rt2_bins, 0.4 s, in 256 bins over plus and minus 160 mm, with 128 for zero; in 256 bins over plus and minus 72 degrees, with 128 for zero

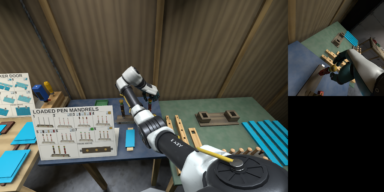R 535 -404 1005, 0 1 -100, -41 -91 -1, 29, tips 15 25 124, 24 69 125, 6 69 125, -10 40 66, -21 39 59. Base. Head -33 41. Camera 63 -50 1557, 63 -41 -67, -55 -84 0

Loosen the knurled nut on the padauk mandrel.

0 128 128 128 128 128 128 209 128 130 128 128 125 128 128 124 128 128 128 128 128 128 128 128 128 128 128 128
